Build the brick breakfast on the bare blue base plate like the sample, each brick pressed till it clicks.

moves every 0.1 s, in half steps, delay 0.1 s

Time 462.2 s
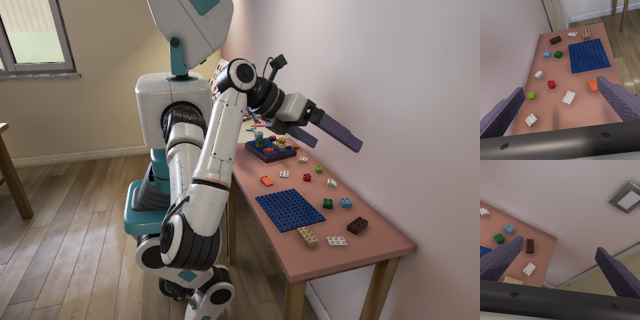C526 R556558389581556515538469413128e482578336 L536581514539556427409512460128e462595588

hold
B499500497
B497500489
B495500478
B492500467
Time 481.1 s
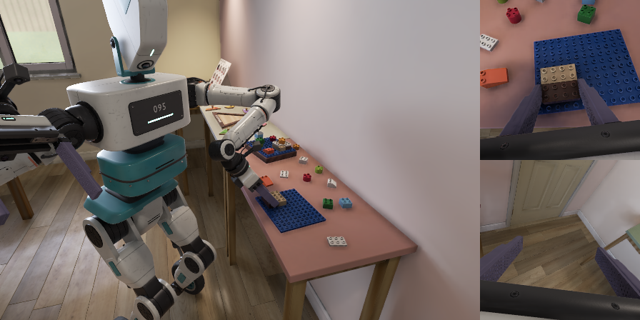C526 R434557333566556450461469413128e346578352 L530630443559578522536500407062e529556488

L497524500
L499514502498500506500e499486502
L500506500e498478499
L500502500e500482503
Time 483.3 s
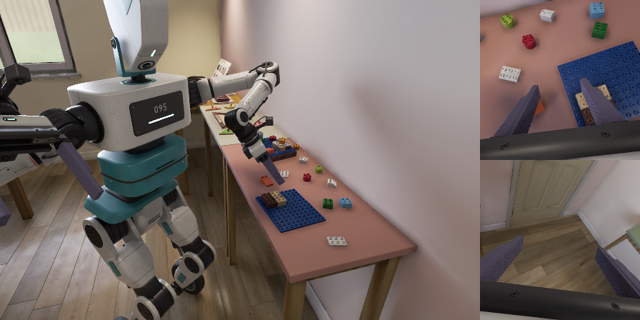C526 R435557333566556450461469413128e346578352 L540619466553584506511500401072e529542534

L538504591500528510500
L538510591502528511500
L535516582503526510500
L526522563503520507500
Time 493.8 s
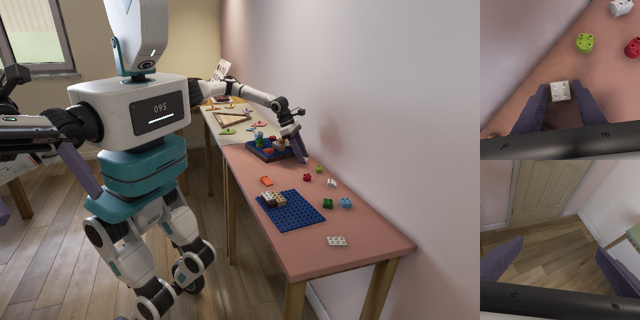C526 R435557333566556450461469413128e346578352 L575632521544587476452500412046e488563583

hold
L500500500500500500472
hold
hold
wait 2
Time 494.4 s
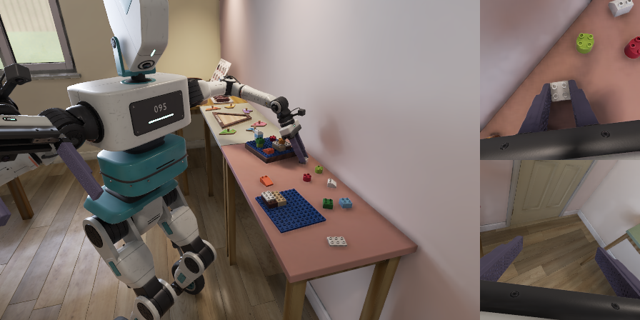C526 R435557333566556450461469413128e346578352 L576632521544587476452500412031e488563583

hold
L500490497
L499472494500502500500
L494462474500506500500
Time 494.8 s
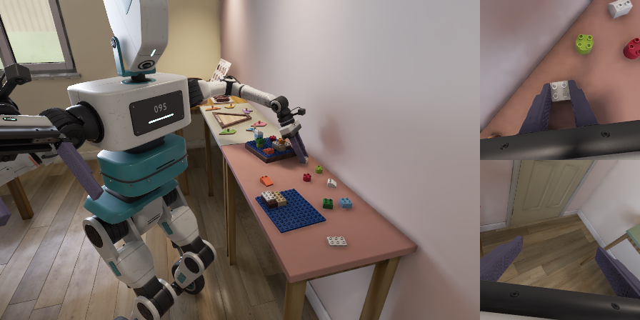C526 R435557333566556450461469413128e346578352 L575630520544587476451500413030e487563583

L487462439500514500500
L484468410500518500500
L480478394500520500500
L479486389500522500500
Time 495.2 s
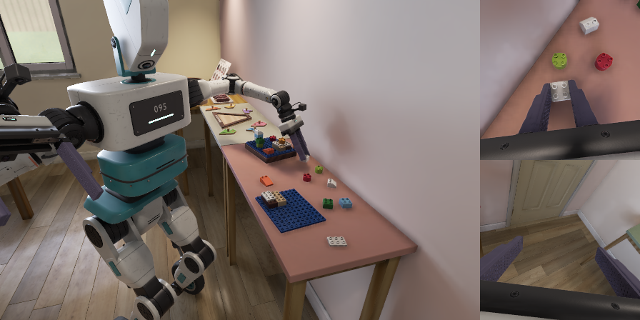C526 R435557333566556450461469413128e346578352 L573623506541587472443500418030e492561581

L479492389499522502500
L478496390499520502500
L479496389498520499500e560464444
L479496389498522499500e560466440
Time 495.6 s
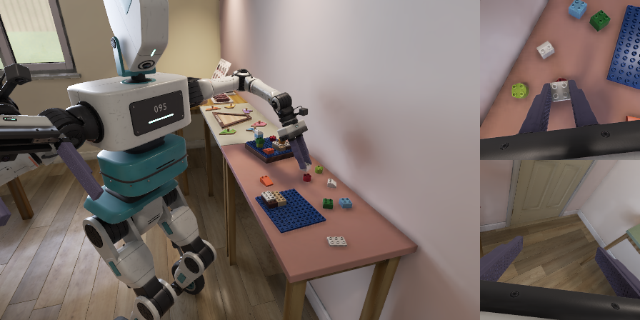C526 R435557333566556450461469413128e346578352 L568622482536587466431500428030e506554572

L480492390500522500500e558466433
L478498390499522502500e555472426
L479496389498520499500e551476418
L478496390498520499500e545478417
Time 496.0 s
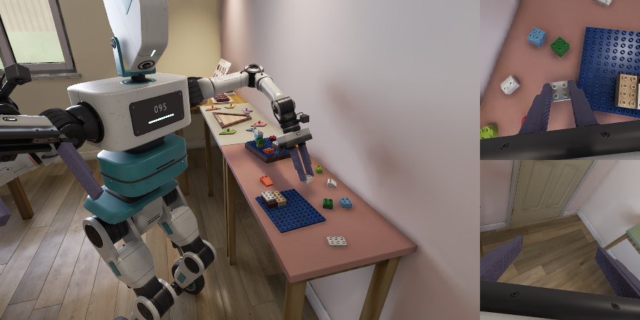C526 R435557333566556450461469413128e346578352 L563621458530587460420500440030e519547556

L479496392500520500500e540480413
L479498392499522502500e534484411
L478504390498522499500
L480510397498520499500
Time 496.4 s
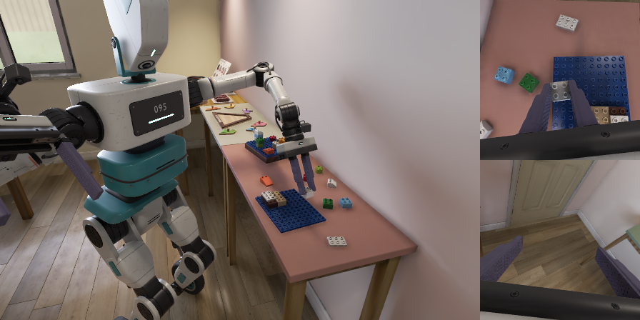C526 R435557333566556450461469413128e346578352 L558620434523587456411500454030e528542537

L483516414500516500500
L489522440497512500500
L493526468498508499500
L499522487498504499500
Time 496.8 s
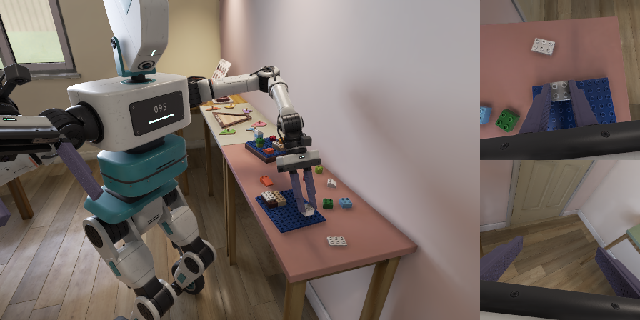C526 R435557333566556450461469413128e346578352 L555625417518587454407500464030e532545519

L502516497
L500510500
hold
hold
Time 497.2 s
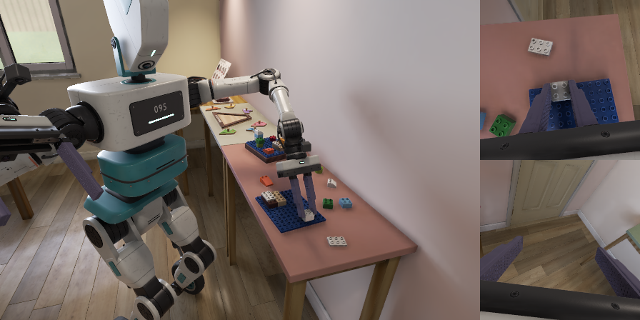C526 R435557333566556450461469413128e346578352 L555628416518586453406500465030e532546519

hold
L500506500
L500510500
L500512500
L500510500
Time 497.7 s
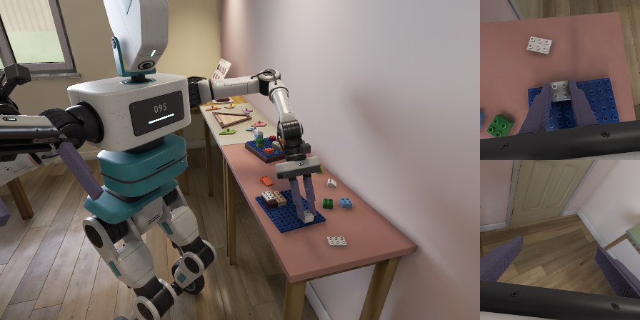C526 R435557333566556450461469413128e346578352 L555629416518587453406500465030e532547518

L500512500
L499516502502500501500
L499524502
L499530502
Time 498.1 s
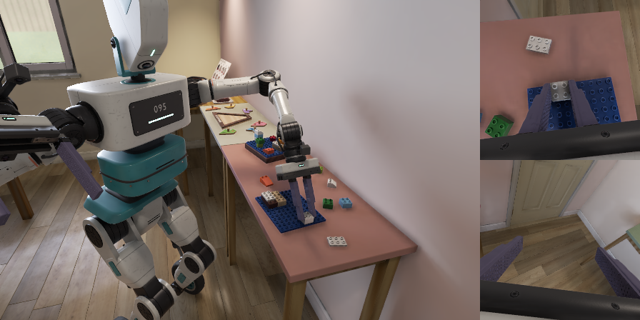C526 R435557333566556450461469413128e346578352 L555631416518586453406500465030e532548518

L498530503
L498528503
L499520502
L499512502
L499506502
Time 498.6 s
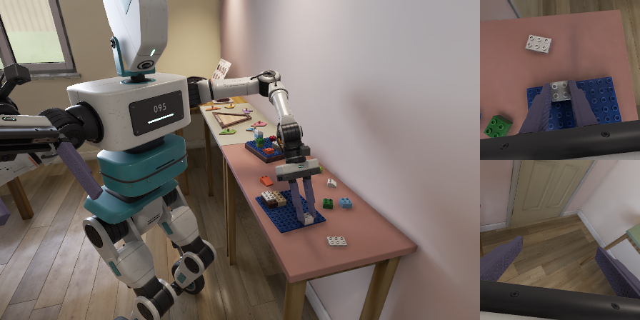C526 R435558333566556450461469413128e346578352 L555631416518586453406500465030e532548518

L499502502
Le500494497
hold
hold
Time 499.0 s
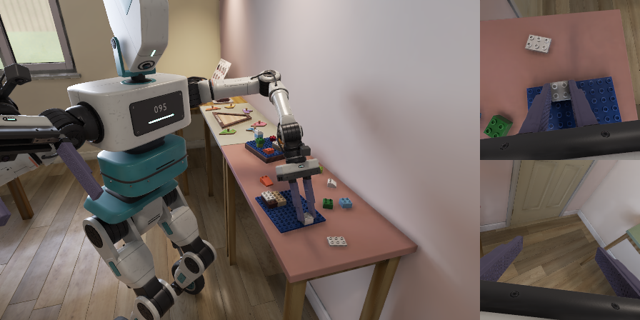C526 R435557333566556450461469413128e346578352 L555631416518587453406500465030e532547518

L502502501500500500531
hold
hold
hold
L500498500
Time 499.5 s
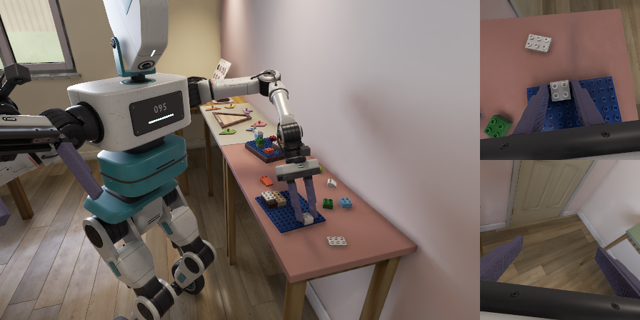C526 R435557333566556450461469413128e346578352 L555631417518587453406500465061e532547518

hold
L500496500
L500484500
L502468497
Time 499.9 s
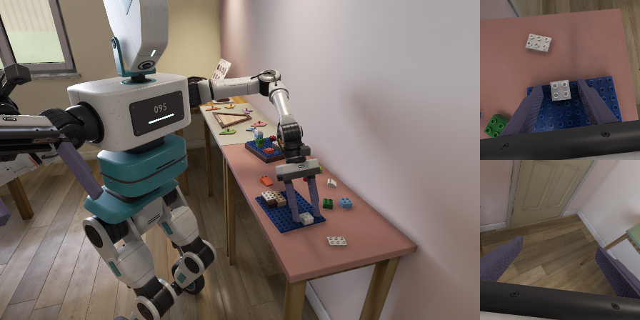C526 R435557333566556450461469413128e346578352 L555631417518587453406500465061e532547518

L510452483500508500500
L522448469500516500500
L538460446500524500500
L550482433502530501500
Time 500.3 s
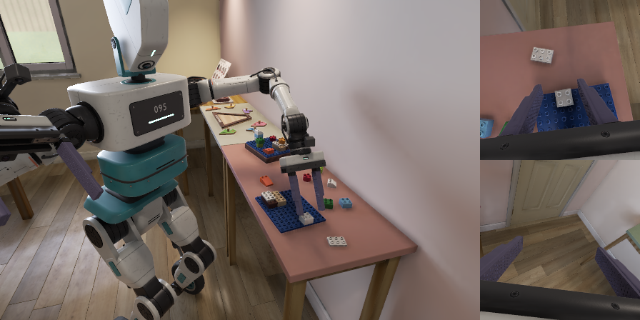C526 R435557333566556450461469413128e346578352 L557622413515586452405500470061e532545517

L551502428500532500500
L549510432500530497500
L539520449500524497500
L526528467498520499500
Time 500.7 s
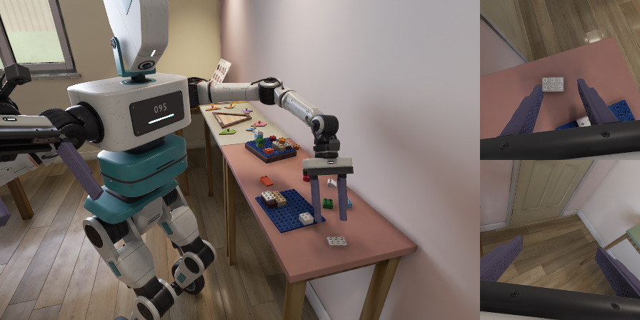C526 R435557333566556450461469413128e346578352 L568620398503587450400499492061e531552498

L514526483498512499500
L506520495
hold
L502504501501500498500
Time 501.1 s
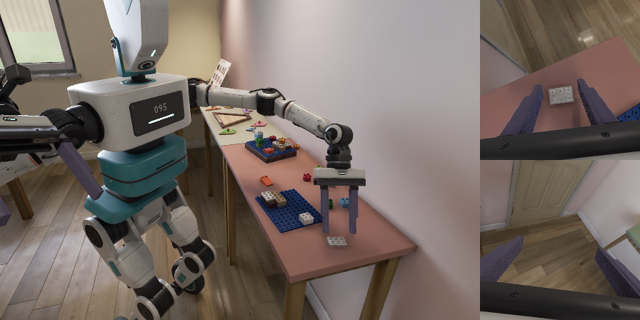C526 R435557333566556450461469413128e346578352 L571625394498586450400499502061e529558488

hold
hold
L502516501
L502530501
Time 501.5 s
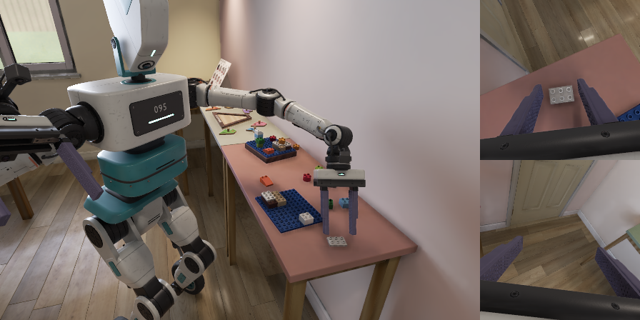C526 R435557333566556450461469413128e346578352 L571626394499587450400500502061e529559488

L500534500
L501524498
L500518500
L500512500
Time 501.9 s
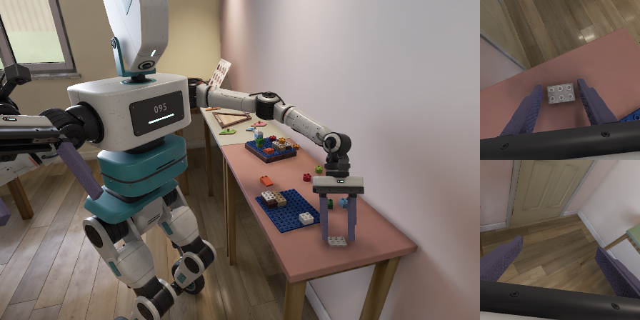C526 R435557333566556450461469413128e346578352 L571632394499587450400500502061e528562487

hold
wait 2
L500500500500500500472
hold
hold
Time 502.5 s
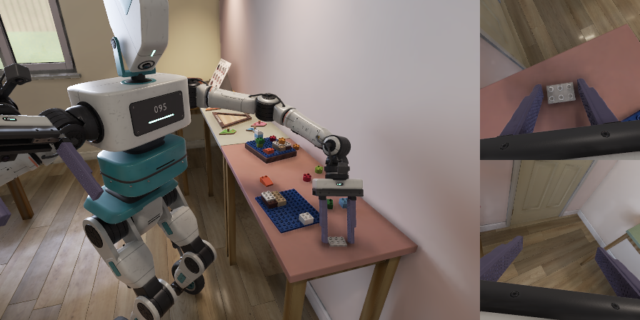C526 R435557333566556450461469413128e346578352 L571633394499587450400500502061e528563487

hold
hold
hold
L500492500500498500500
L500478500500496500500
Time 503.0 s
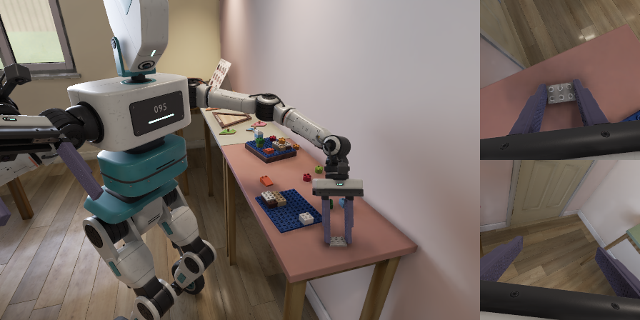C526 R435557333566556450461469413128e346578352 L571633394499587450400500502047e528562487

L497468505500488500500
L492468514500478500500
L487474522500470500500
L482478529500464500500e510448551
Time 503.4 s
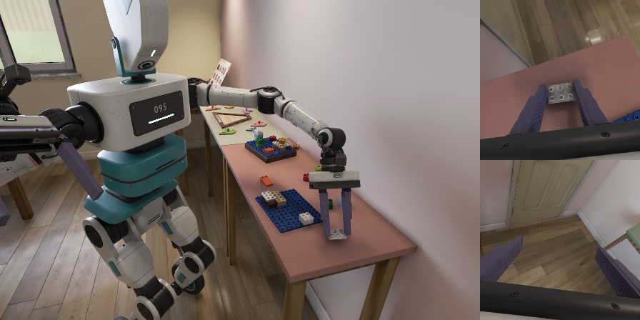C526 R435557333566556450461469413128e346578352 L570626396507587451401500487047e531555495

L477484533499462502500
L477488535500464503500
L477490535500464503500
L478490534502462501500
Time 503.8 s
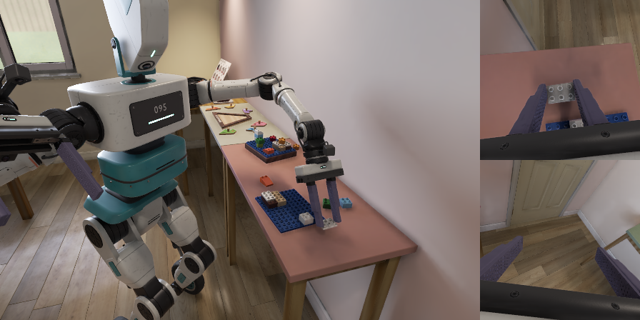C526 R435557333566556450461469413128e346578352 L565623404520587454408500460047e532545504

L477492533502462501500
L478494534502462501500
L477496535499462502500
L477496535499462502500
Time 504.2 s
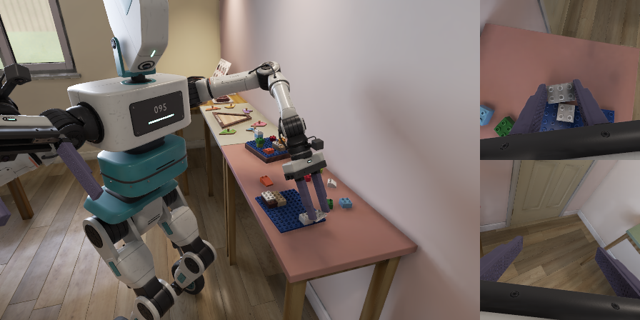C526 R435557333566556450461469413128e346578352 L561622410531587461421500439047e531539506

L477496535502462501500
L478496534502462501500
L478498534500462500500e493478490
L477498535500462500500
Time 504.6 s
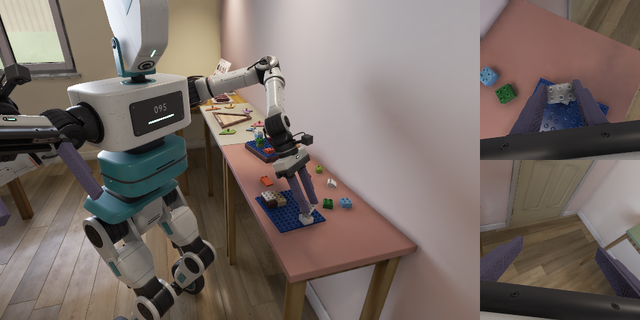C526 R435557333566556450461469413128e346578352 L556621418540587470441500419047e530534507

L477498535502462501500
L477498535502462501500
L477498535500462500500
L477498535500462500500
